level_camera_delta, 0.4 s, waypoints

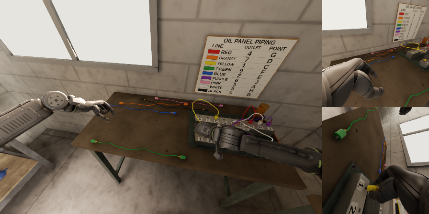R 210 506 359, 29 82 50, -84 -3 54, 4, tips 12 28 104, 13 53 105, 6 37 56, -9 35 50, -18 34 45. L -236 395 373, 60 77 -21, -27 -5 -96, 17, tips 13 -19 104, 13 -60 105, 5 -36 62, -8 -34 56, -18 -33 50. Base. Head 0 42. Camera 571, 0 67 74, 100 0 0

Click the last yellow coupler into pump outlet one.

R500504501484500510496t501504499i500496499m500500500r500500499l500501500 L500500500500500500499t500500500i500500500m500500500r500500500l500500500 B500500500
